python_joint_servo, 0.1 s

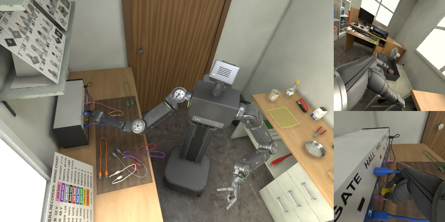R joints 56 30 99 63 -83 -42 94, 226 -824 130, 28 -60 -75, -95 -30 -12, 1, tips 7 30 104, 13 49 106, 6 38 53, -9 36 48, -18 35 43. L joints -2 47 -21 128 3 -43 125, 501 181 201, 56 -74 -37, -76 -64 11, 61, tips 13 11 103, 13 -88 104, 5 -37 62, -8 -34 56, -18 -32 50. Torso joints 809. Base. Camera 914 -106 1282, -64 -13 -76, -29 95 8
right.servo_j([0.973, 0.532, 1.719, 1.097, -1.442, -0.734, 1.632])
right.gripper.move(0.001)
right.move_thumb(0.007, 0.030, 0.104)
right.move_index(0.013, 0.049, 0.106)
right.move_middle(0.006, 0.038, 0.053)
right.move_ring(-0.009, 0.036, 0.048)
right.move_little(-0.018, 0.035, 0.043)
left.servo_j([-0.029, 0.815, -0.367, 2.232, 0.046, -0.742, 2.179])
left.gripper.move(0.061)
left.move_thumb(0.013, 0.011, 0.103)
left.move_index(0.013, -0.088, 0.104)
left.move_middle(0.005, -0.037, 0.062)
left.move_ring(-0.008, -0.034, 0.056)
left.move_little(-0.018, -0.032, 0.050)
torso.move(0.809)
base.move(0.000, 0.000, 0.000)

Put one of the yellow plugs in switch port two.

right.servo_j([0.973, 0.533, 1.720, 1.095, -1.441, -0.734, 1.628])
right.gripper.move(0.008)
right.move_thumb(0.012, 0.022, 0.105)
right.move_index(0.012, 0.057, 0.106)
right.move_middle(0.005, 0.037, 0.061)
right.move_ring(-0.009, 0.035, 0.053)
right.move_little(-0.018, 0.034, 0.047)
left.servo_j([-0.031, 0.815, -0.366, 2.234, 0.045, -0.743, 2.180])
left.gripper.move(0.060)
left.move_thumb(0.013, 0.010, 0.103)
left.move_index(0.013, -0.089, 0.104)
left.move_ring(-0.009, -0.034, 0.055)
base.move(0.000, 0.000, -0.001)
